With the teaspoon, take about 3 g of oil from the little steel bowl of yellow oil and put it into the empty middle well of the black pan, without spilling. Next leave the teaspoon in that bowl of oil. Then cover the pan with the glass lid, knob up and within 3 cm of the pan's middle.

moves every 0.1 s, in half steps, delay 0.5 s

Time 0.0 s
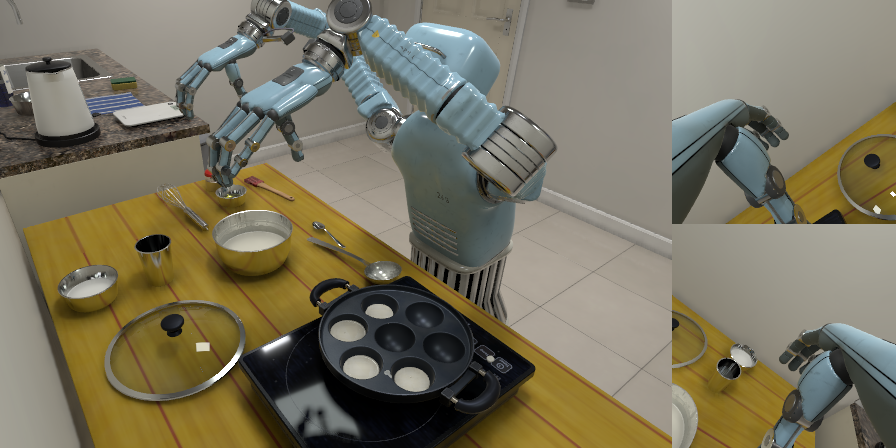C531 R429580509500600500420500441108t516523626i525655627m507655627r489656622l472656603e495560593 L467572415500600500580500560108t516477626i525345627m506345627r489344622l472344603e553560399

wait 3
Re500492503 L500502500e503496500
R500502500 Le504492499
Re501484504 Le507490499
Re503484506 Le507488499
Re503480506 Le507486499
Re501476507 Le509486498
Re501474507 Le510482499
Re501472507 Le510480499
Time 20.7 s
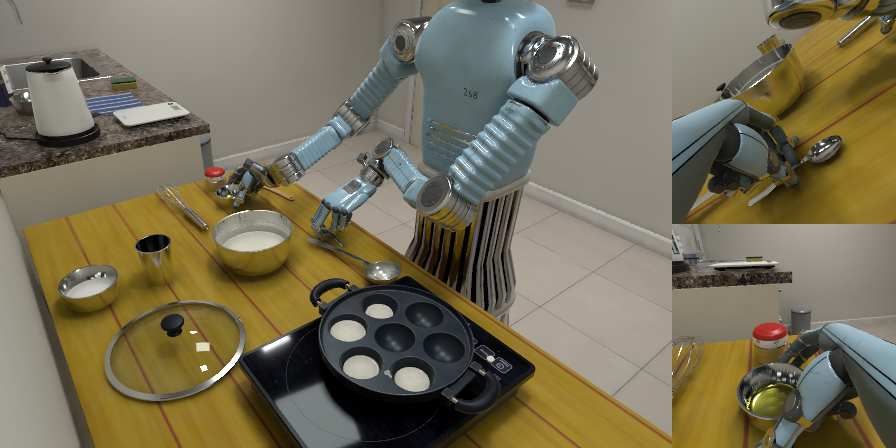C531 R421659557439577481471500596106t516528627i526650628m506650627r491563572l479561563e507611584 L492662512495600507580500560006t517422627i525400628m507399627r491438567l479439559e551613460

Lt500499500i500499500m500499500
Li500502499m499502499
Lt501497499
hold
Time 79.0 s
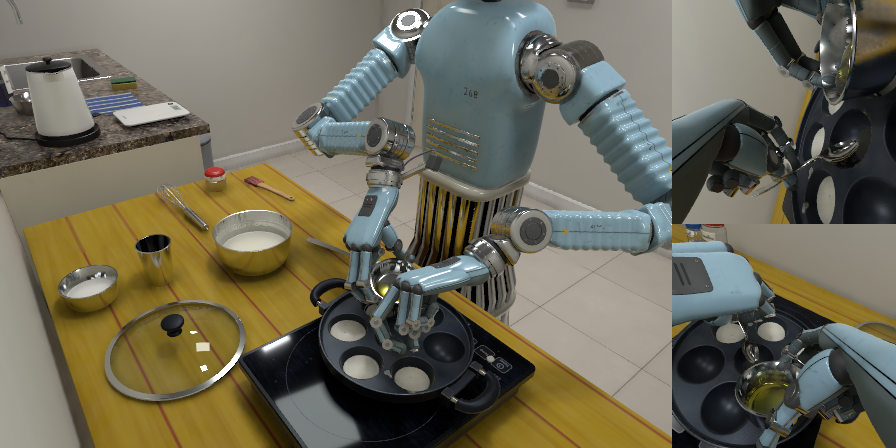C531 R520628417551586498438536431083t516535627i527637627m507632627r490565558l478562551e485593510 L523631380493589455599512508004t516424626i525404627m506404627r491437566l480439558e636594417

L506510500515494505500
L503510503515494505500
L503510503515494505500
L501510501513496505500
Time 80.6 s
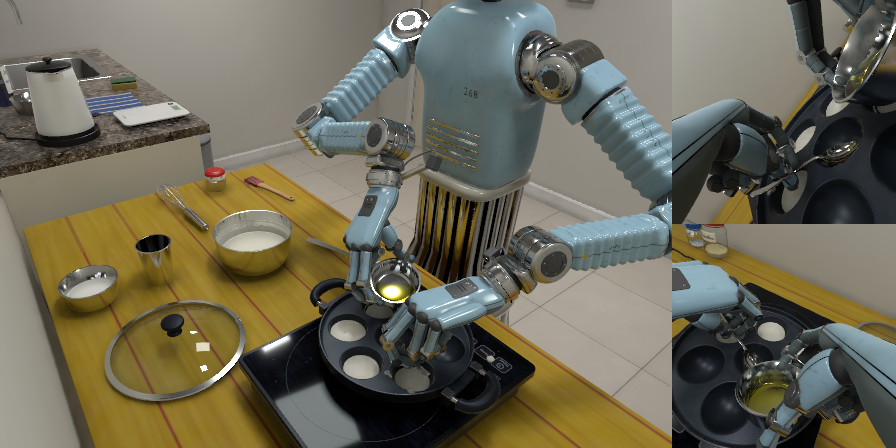C531 R520628417551586498438536431083t516535627i527637627m507632627r490565558l478562551e485593510 L525637381488598482596516522003t516424626i525404627m506404627r491437566l480439558e639592417

hold
Lt500499500
Li500501500m500501500l501500500
Lt500501498i500499500m500499500l500499500
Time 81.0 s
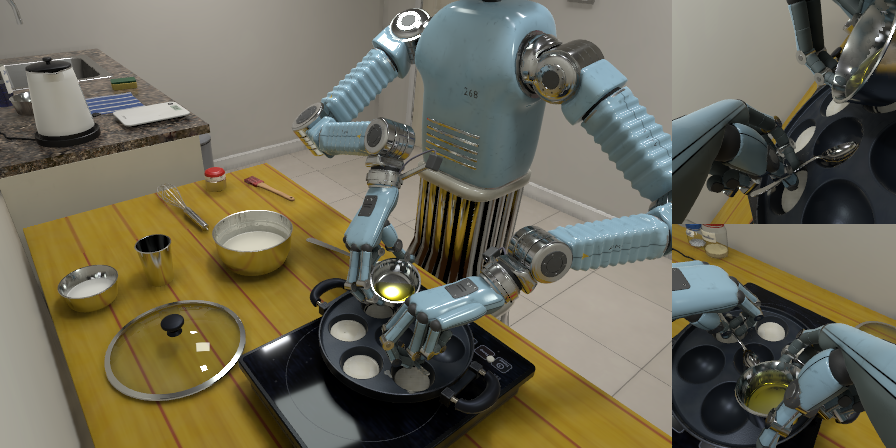C531 R520628417551586498438536431083t516535627i527637627m507632627r490565558l478562551e485593510 L525637381488598482596516522003t516424626i525404627m506404627r491437566l480439558e639592417

Lt500500498i500498500m500498500l499500500
Lt500501499l500501500
Li500498500m500498500r500500501l501501500
Lt500500502i500493500m500493500r500500503l501500502
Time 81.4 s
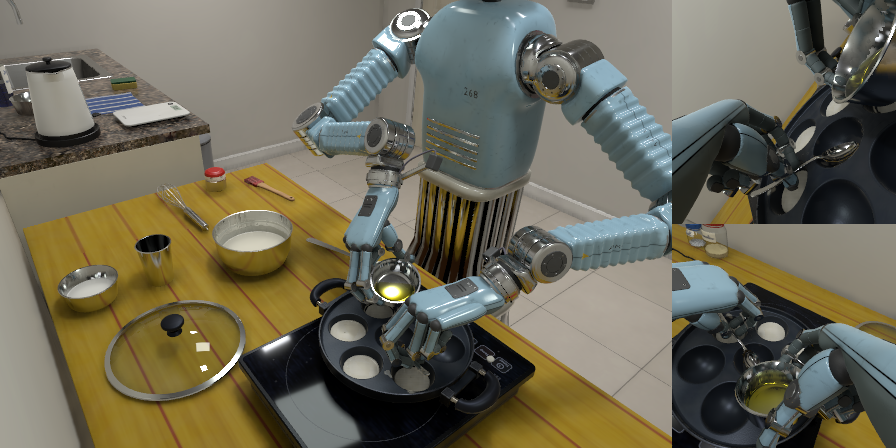C531 R520628417551586498438536431083t516535627i527637627m507632627r490565558l478562551e485593510 L525637381488598482596516522004t516424627i525404627m506404627r491437566l480439558e639592417

Lt500498500
Lt500502501r499500503l501500502
Lt500502500r499500503l501500502
L500500503499498499500t500503501l501500502
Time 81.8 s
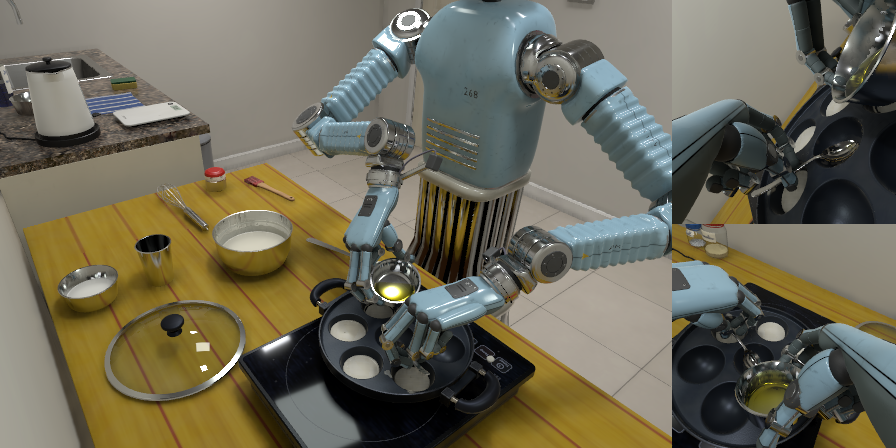C531 R520628417551586498438536431083t516535627i527637627m507632627r490565558l478562551e485593510 L525637381488598482596516522007t516425625i525402627m506402627r491437566l479439558e639592417

L500502503493496495500t500505501r500500502l501500502
L500502503488496492500t500502500
L498500504485494492500
L498500504483492491500
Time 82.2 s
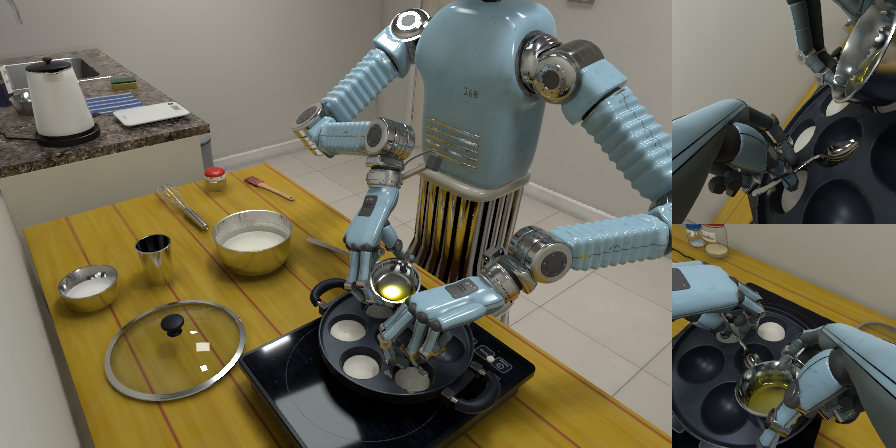C531 R520628417551586498438536431083t516535627i527637627m507632627r490565558l478562551e485593510 L525637381488598482596516522013t516425627i525396628m506395627r490437570l479439561e639592417

L498502504485494489500t500499499
L498500504485494489500
L498502504485494492500
L498502504485494492500
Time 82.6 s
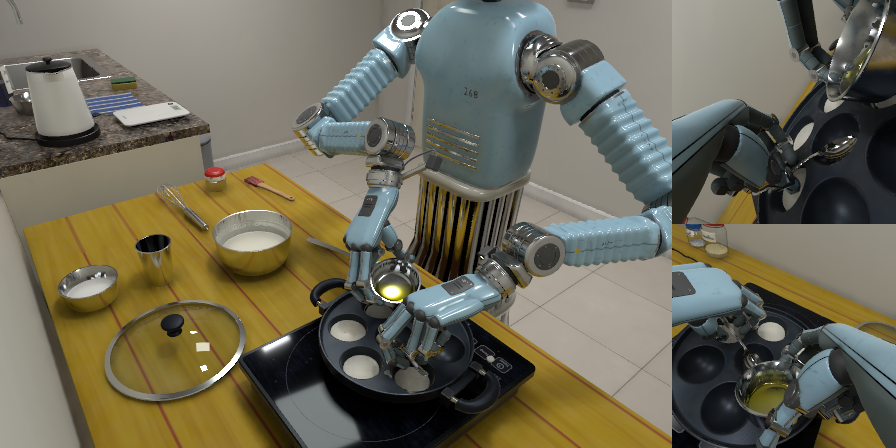C531 R520628417551586498438536431083t516535627i527637627m507632627r490565558l478562551e485593510 L525637381493596474596513524016t516428627i525396628m506395627r491437571l479439562e637597420

L500500503489494494500
L500500503494496497500
hold
L500498500499500499500
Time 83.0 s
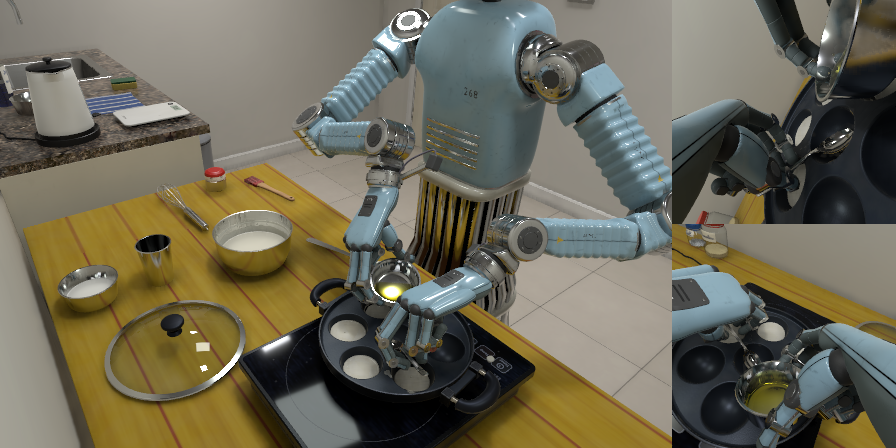C531 R520628417551586498438536431083t516535627i527637627m507632627r490565558l478562551e485593510 L525638381502592462596509528014t516427626i525396628m506395627r491437571l479439562e634603424

L500498500
hold
hold
hold
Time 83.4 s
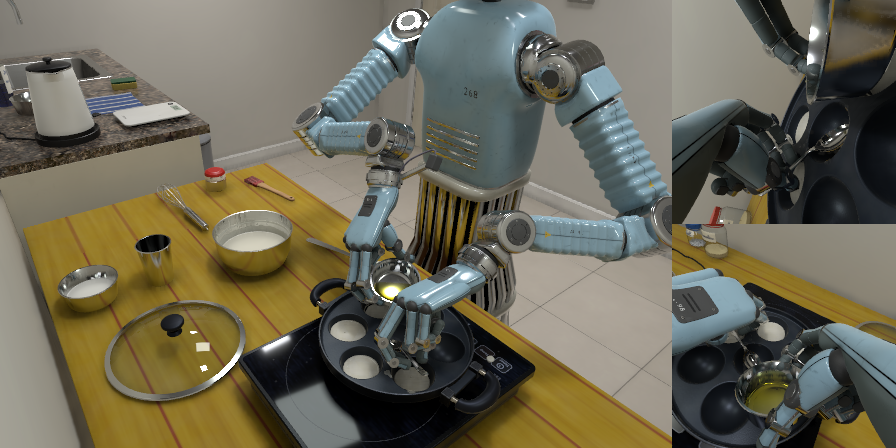C531 R520628417551586498438536431083t516535627i527637627m507632627r490565558l478562551e485593510 L526638381505591458595508530015t516427626i525396628m506395627r491437571l479439562e632606425

hold
hold
hold
hold
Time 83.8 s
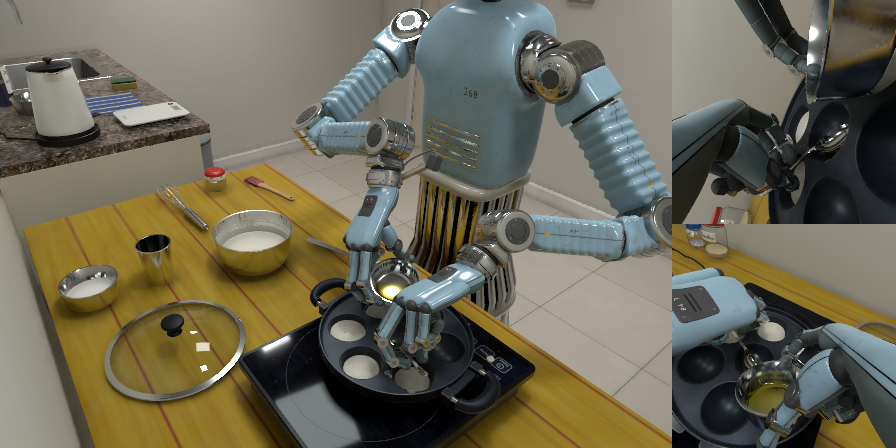C531 R520628417551586498438536431083t516535627i527637627m507632627r490565558l478562551e485593510 L526638381506591458595508530015t516427626i525396628m506395627r491437571l479439562e632606425

L497502500
L496502501
hold
hold
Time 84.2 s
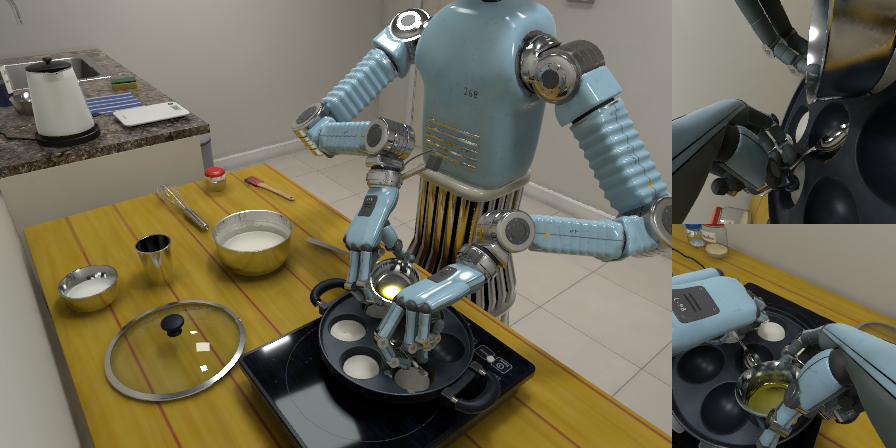C531 R520628417551586498438536431083t516535627i527637627m507632627r490565558l478562551e485593510 L526638381506591458595508530015t516427626i525396628m506395627r491437571l479439562e632606425

hold
hold
hold
Lt500496500i500505500m500505500
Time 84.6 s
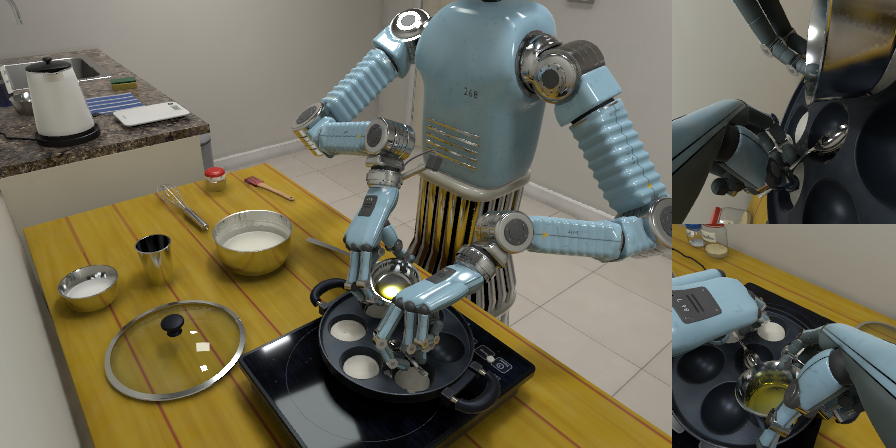C531 R520628417551586498438536431083t516535627i527637627m507632627r490565558l478562551e485593510 L525638381506591458595508530015t516427626i525396628m506395627r491437571l479439562e632606425

L500500500t500495500
Lt500495500i500505500m500505500
Lt500496500i500505500m500505500
Lt500507501i500505500m501500500
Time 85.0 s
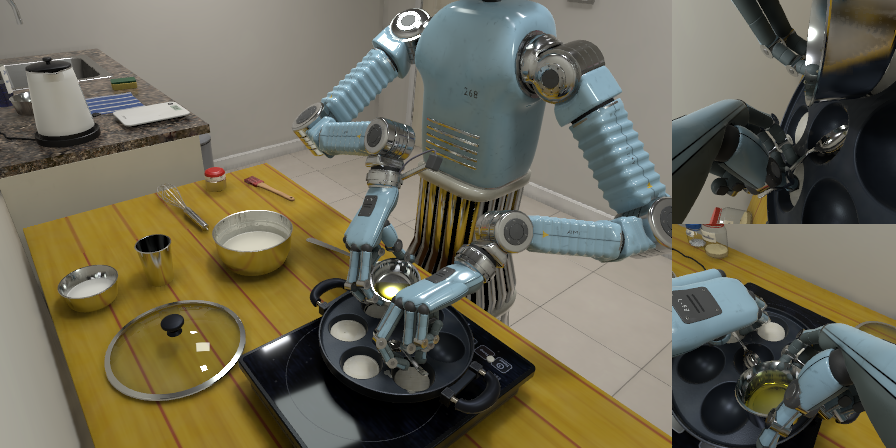C531 R520628417551586498438536431083t516535627i527637627m507632627r490565558l478562551e485593510 L525638381506591458595508530015t516427626i525396628m506395627r491437571l479439562e632606425

Lt500506502i500500499
Lt500504501m500499500r500500498l501500498
L499498501t500496498i500503500m499506500r500500496l501500497
L497498500l501500497
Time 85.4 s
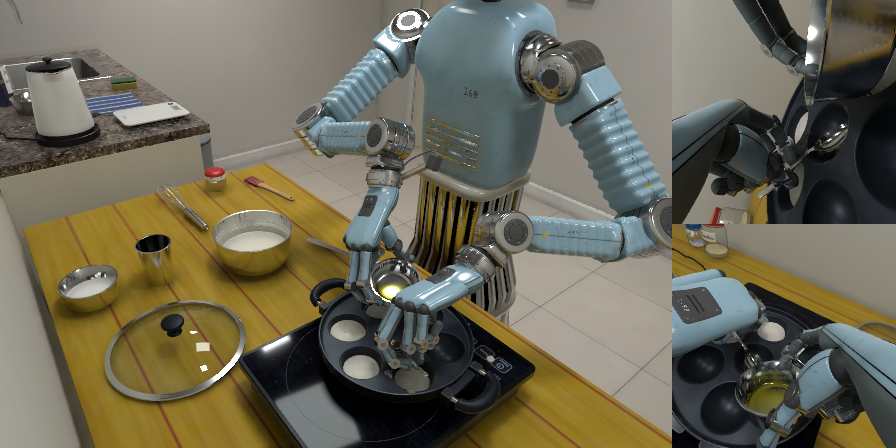C531 R520628417551586498438536431083t516535627i527637627m507632627r490565558l478562551e485593510 L525638381506591458595508530005t516422627i526401628m506401627r491437571l479439562e632606425

Lt500493498m500505500r500500502l500500502
Lt500496499i500499499m500499499
Lt500496499i499500499m500499499r499500500l501500500
Lr499500497l501500497
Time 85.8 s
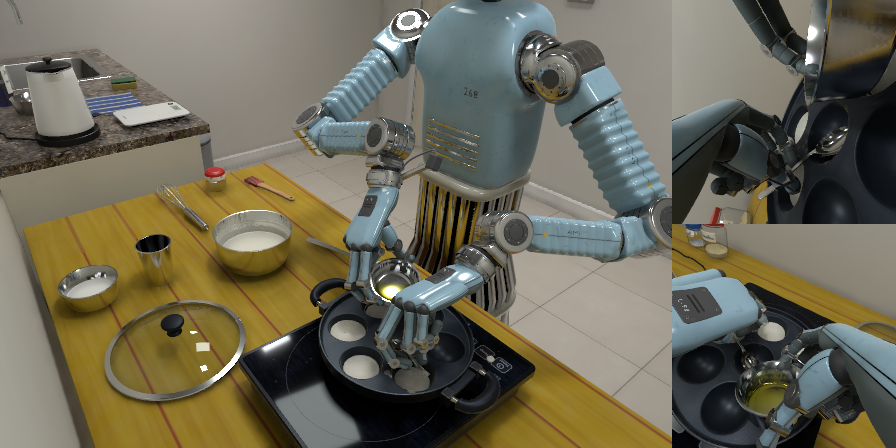C531 R520628417551586498438536431083t516535627i527637627m507632627r490565558l478562551e485593510 L525638381506591458595508530005t516425627i526404627m507403627r491437569l480439560e632606425

Lt500499500r500500496
Lr500500497l501500497
Lr500499497
hold
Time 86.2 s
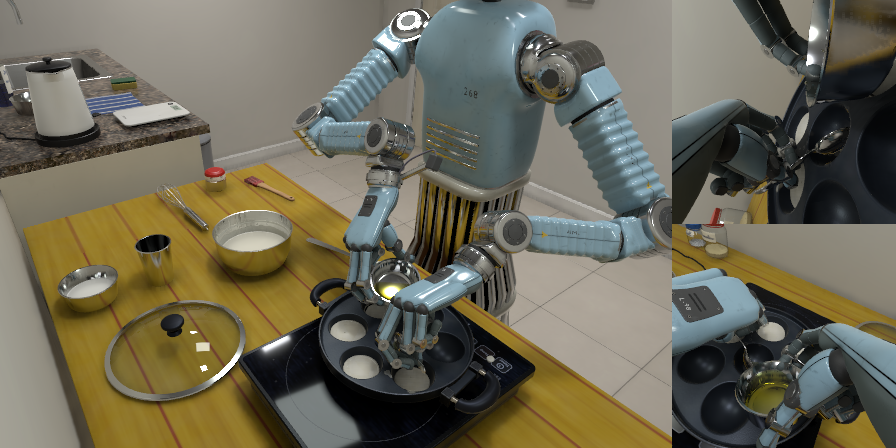C531 R520628417551586498438536431083t516535627i527637627m507632627r490565558l478562551e485593510 L525638381506591458595508530000t516421626i525405627m507404627r490437570l479439561e631606425

hold
hold
hold
Ll500500501
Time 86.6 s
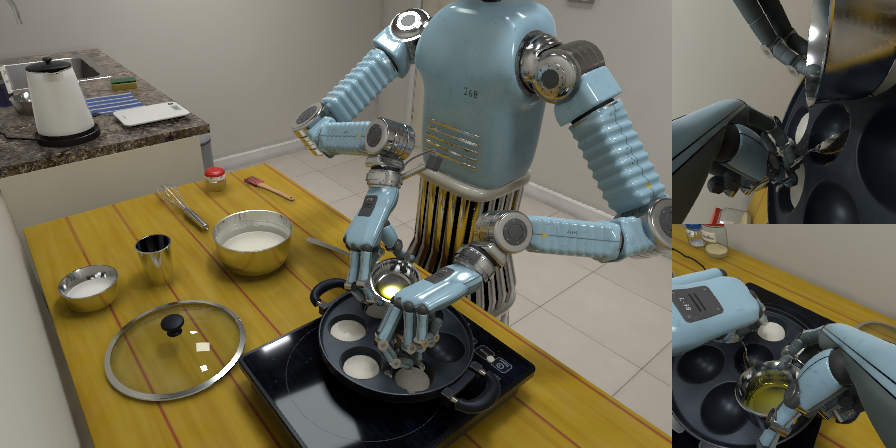C531 R520628417551586498438536431083t516535627i527637627m507632627r490565558l478562551e485593510 L525638381506591458595508530000t516421626i525405627m507404627r491437566l479439558e631606425

Lt500503500i500498500m500498500l500500501
Lt499508500i500496500m500496500l501500500
Lt500505500l501500499
Lt500502500
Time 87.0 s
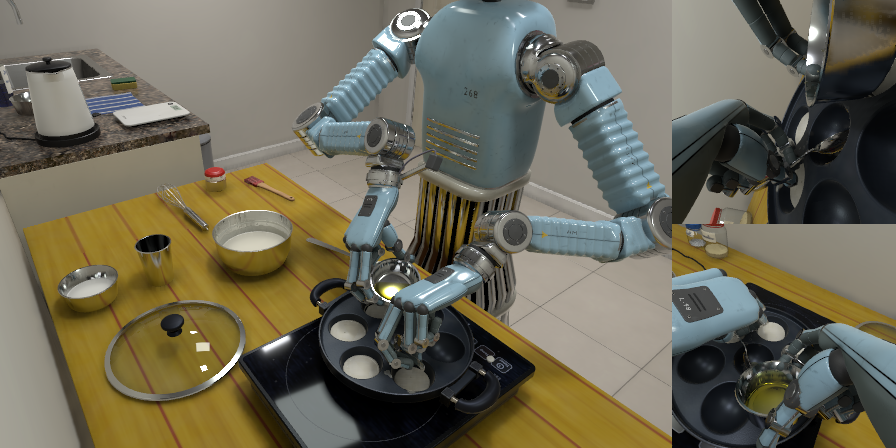C531 R520628417551586498438536431083t516535627i527637627m507632627r490565558l478562551e485593510 L525638381506591458595508530000t516421626i525405627m507404627r491437566l479439558e631606425

Lt500501500i500493500m500493500r500500502l500500502
Lt500500501r500500503
Lt500501500i500494500r500501504l501501503
Lr500500503l501500502
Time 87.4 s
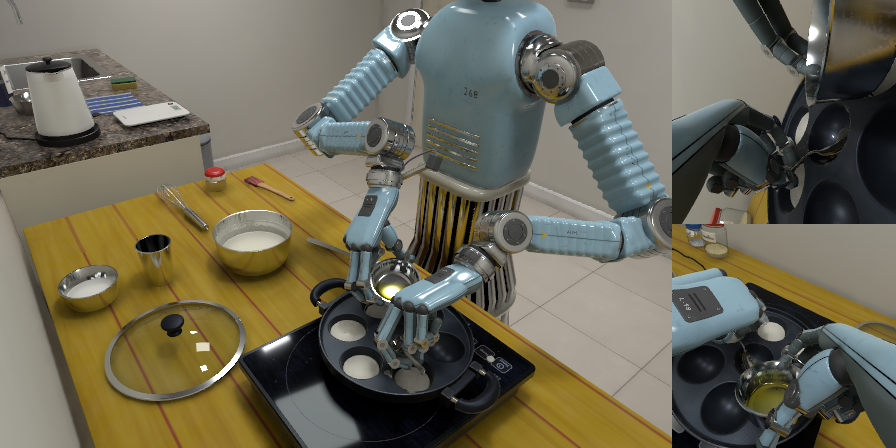C531 R520628417551586498438536431083t516535627i527637627m507632627r490565558l478562551e485593510 L525638381506591458595508530009t516426626i525401627m507400627r491437565l479439558e631606425

Lt500502499r500500503l501500502
hold
Ll501500501
L501498501
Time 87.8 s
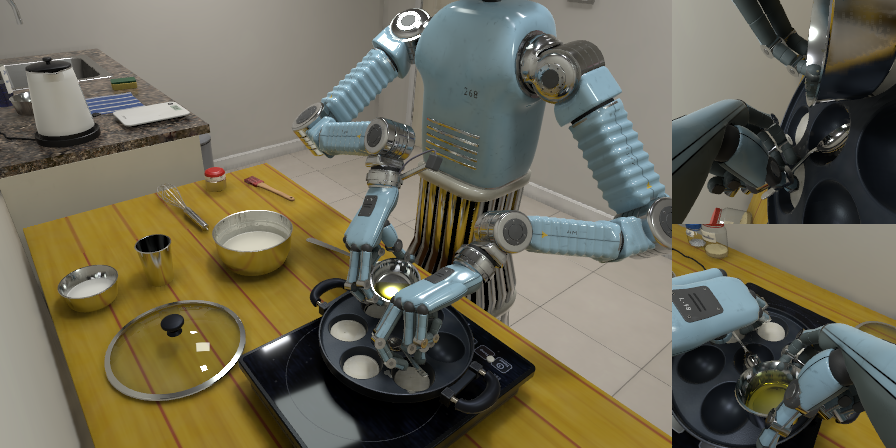C531 R520628417551586498438536431083t516535627i527637627m507632627r490565558l478562551e485593510 L525638381506591458595508530016t516427626i525394627m507394627r491437569l479440560e631606425

hold
L503498503
hold
L501498501
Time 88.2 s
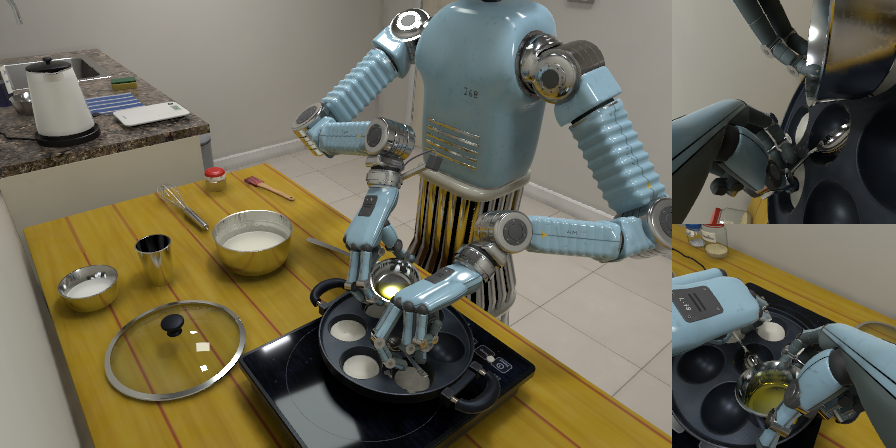C531 R520628417551586498438536431083t516535627i527637627m507632627r490565558l478562551e485593510 L525638381506591458595508530018t516428626i525394627m507393627r491437571l479440562e631606425

hold
hold
hold
L500500500501500501500t501499500i501499500
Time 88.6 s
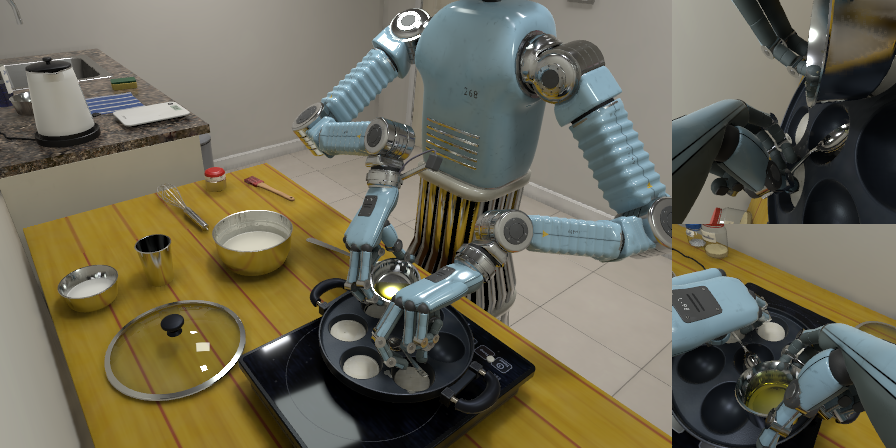C531 R520628417551586498438536431083t516535627i527637627m507632627r490565558l478562551e485593510 L525638381506591458595508530019t516429626i525394627m507393627r491437571l479440562e632606425

L500500500503502503500t501497500i500501500m500501500
L501500499504504504500i500502500m500502500
L500500497505506506500t500496499m500503499r499500499l501500499
L500502497507506507500t500500501m500501500r499500500l501500500
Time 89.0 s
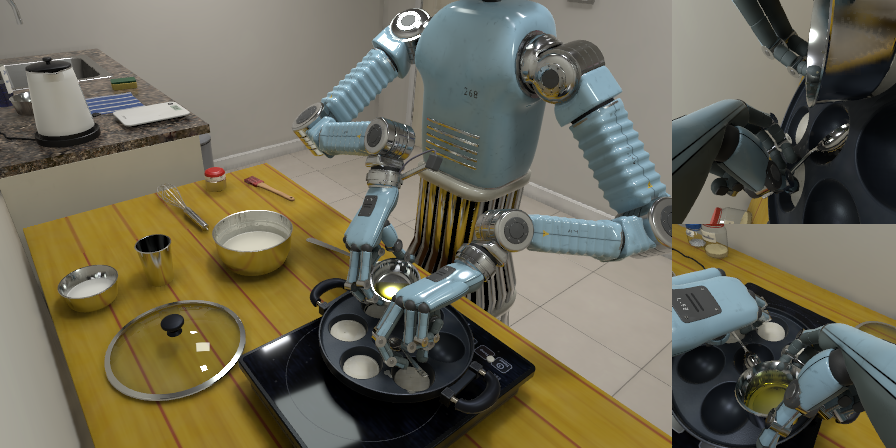C531 R520628417551586498438536431083t516535627i527637627m507632627r490565558l478562551e485593510 L525638381506591458595508530019t516429626i525394627m507393627r491437571l479440562e632606425

L501502499507504507500
L501500499504504507500
hold
L500500500501500501500
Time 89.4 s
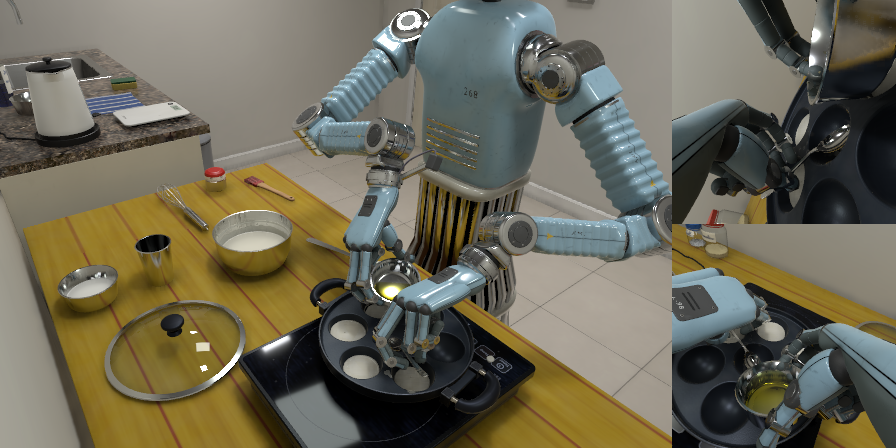C531 R520628417551586498438536431083t516535627i527637627m507632627r490565558l478562551e485593510 L525638381501592461596510527013t516425625i525395627m507396627r491437571l480440562e633604424

hold
hold
hold
hold
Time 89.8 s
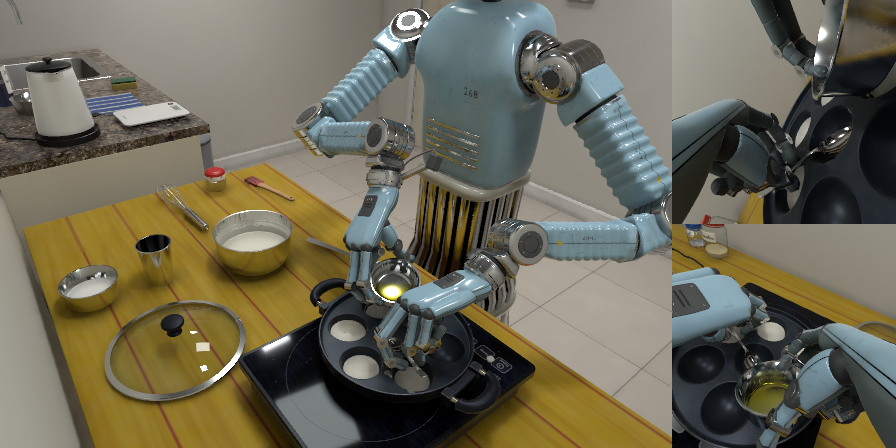C531 R520628417551586498438536431083t516535627i527637627m507632627r490565558l478562551e485593510 L525638381496593464596514525015t516426627i525395627m507395627r490437571l479440562e635602424

hold
hold
hold
Lt500494499i500504500m500505500
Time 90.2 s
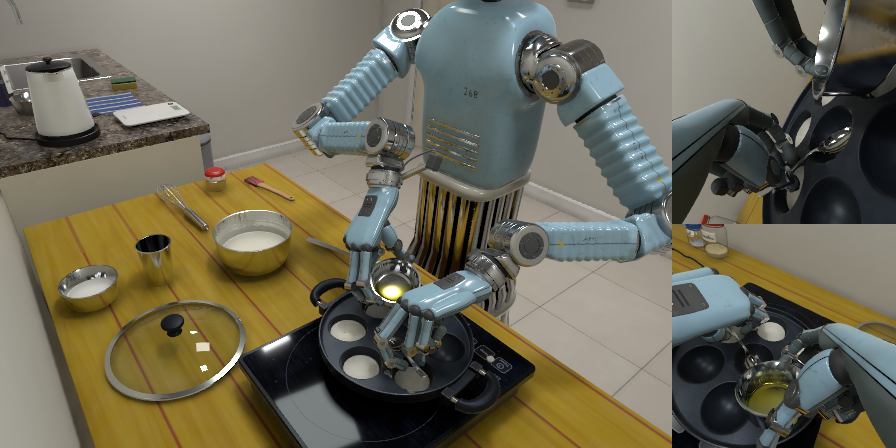C531 R520628417551586498438536431083t516535627i527637627m507632627r490565558l478562551e485593510 L525638381496593464596514525015t516426627i525395627m507395627r490437571l479440562e635602424

hold
Li500504500m500505500
Lt500502500i500504500m500505500
Lt500508501i500504500m500499500
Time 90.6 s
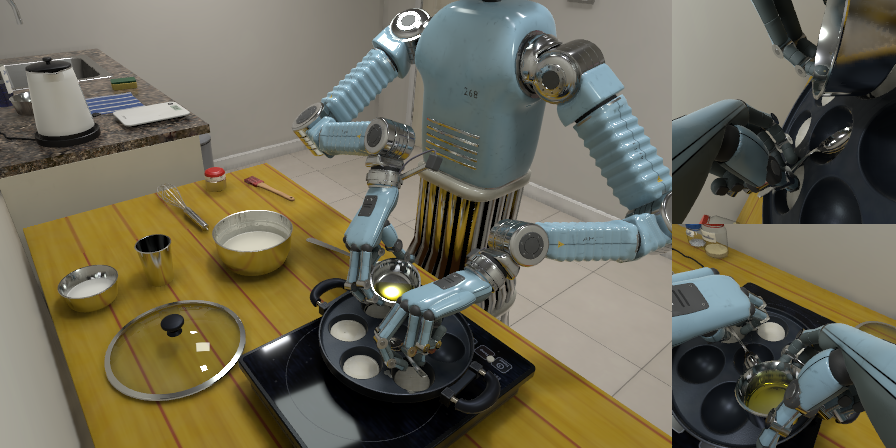C531 R520628417551586498438536431083t516535627i527637627m507632627r490565558l478562551e485593510 L525638381496593464596514525014t516426627i525395627m507395627r490437571l479440562e635602424

Lt500506502i500499500m500499500
Lt500502501i500501500m500503500r500500498l501500498
Lt500497499i500501500r500500497l501500497
Lt500499498m500502500r500500501l501500501
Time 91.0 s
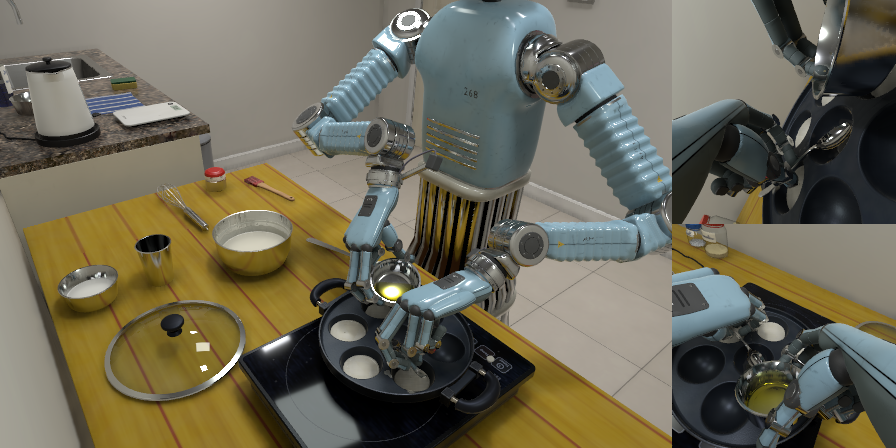C531 R520628417551586498438536431083t516535627i527637627m507632627r490565558l478562551e485593510 L525638381496593464596514525006t516423626i525401627m507402627r490437571l479440562e635602424

Lt500493499i500504500m500503500
Lt500499500m501500500
Lt500499500i500499500
Lt500499499i500498500r500500498l501499498
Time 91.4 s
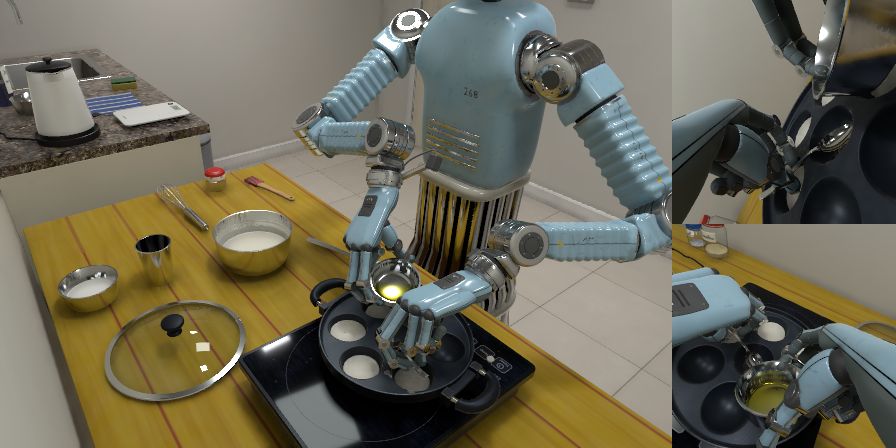C531 R520628417551586498438536431083t516535627i527637627m507632627r490565558l478562551e485593510 L525638381496593464596514525008t516427627i525402627m507404627r490437570l479440561e635602424

Li500501500m499502500r500500497l501500497
Lt500496499i500502500r500500496l501500497
Lr500500497l500500497
Lr500499497
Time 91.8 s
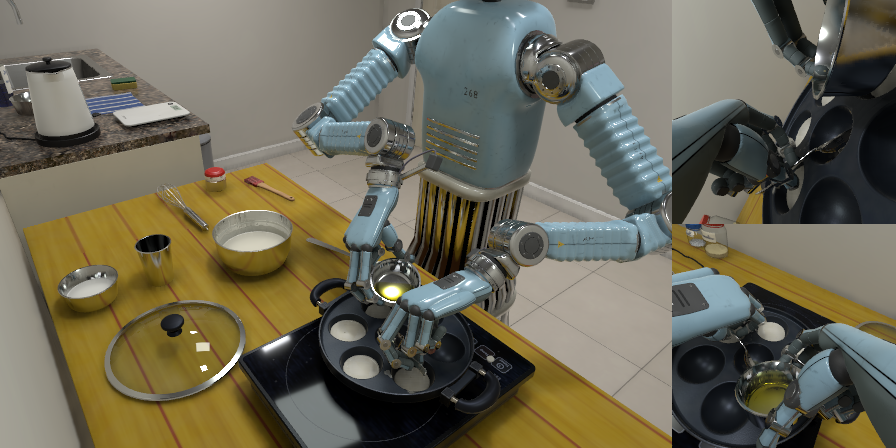C531 R520628417551586498438536431083t516535627i527637627m507632627r490565558l478562551e485593510 L525638381496593464596514525004t516425627i525404627m508404627r491437572l480440563e635602424

hold
Ll501500499
hold
hold
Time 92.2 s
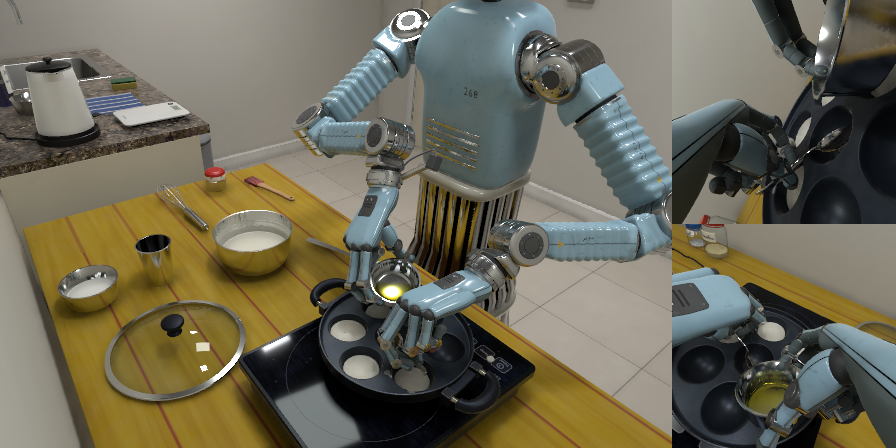C531 R520628417551586498438536431083t516535627i527637627m507632627r490565558l478562551e485593510 L525638381496593464596514525000t516422626i526404627m506406627r491437568l479439559e635602424

hold
Li500501500
hold
hold
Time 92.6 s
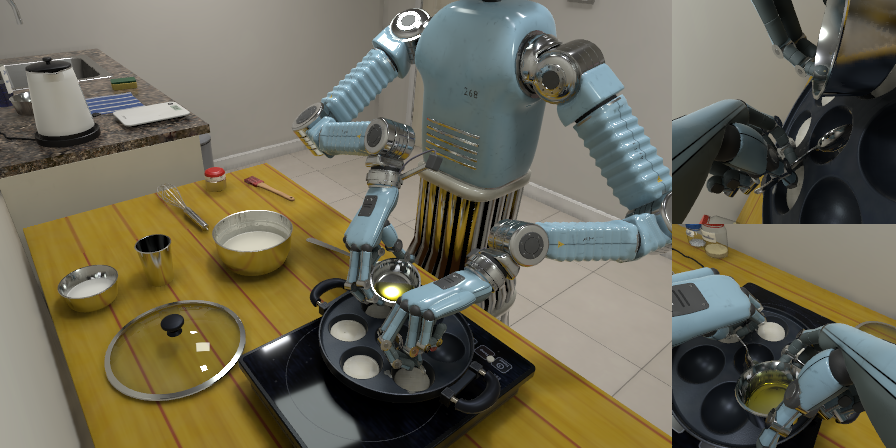C531 R520628417551586498438536431083t516535627i527637627m507632627r490565558l478562551e485593510 L525638381496593464596514525000t516421626i526404627m506406627r491437566l479439558e635602424

Lm500501500
hold
hold
hold
